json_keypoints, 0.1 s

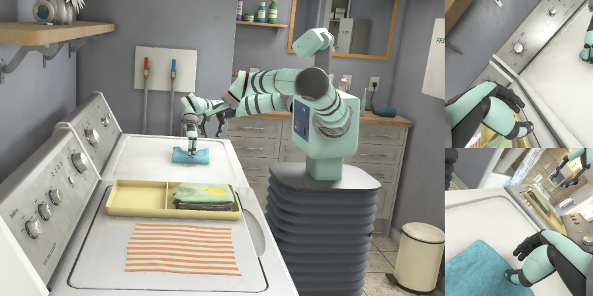R 497 -63 26, 0 0 -100, 5 100 0, 26, tips 13 20 104, 17 59 106, 3 59 105. L 461 182 166, 0 0 -100, -100 5 0, 26, tips 13 -20 104, 18 -58 105, 3 -59 105. Base. Camera 676 1701 529, -16 -95 -26, -99 15 8
{"right": {"points": [497.3, -62.6, 146.0, 495.9, -85.5, 26.0, 498.4, -39.5, 26.1], "thumb": [12.6, 20.2, 104.2], "index": [17.4, 58.6, 105.5], "middle": [3.1, 59.1, 104.9]}, "left": {"points": [460.9, 181.8, 286.0, 437.4, 183.3, 166.1, 483.7, 180.9, 166.0], "thumb": [12.6, -19.6, 104.0], "index": [17.6, -58.3, 104.9], "middle": [3.2, -58.8, 105.3]}, "base": [0.0, 0.0, 0.000]}

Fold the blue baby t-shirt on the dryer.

{"right": {"points": [497.3, -62.9, 134.0, 496.1, -85.8, 14.0, 498.5, -39.8, 14.1], "thumb": [12.7, 19.7, 104.2], "index": [17.4, 58.5, 105.5], "middle": [3.7, 59.7, 104.9]}, "left": {"points": [460.9, 181.9, 286.3, 437.3, 183.4, 166.4, 483.8, 181.0, 166.2], "thumb": [12.6, -19.2, 104.6], "index": [17.5, -58.7, 104.9], "middle": [3.3, -59.2, 105.3]}, "base": [0.0, -0.2, 0.000]}
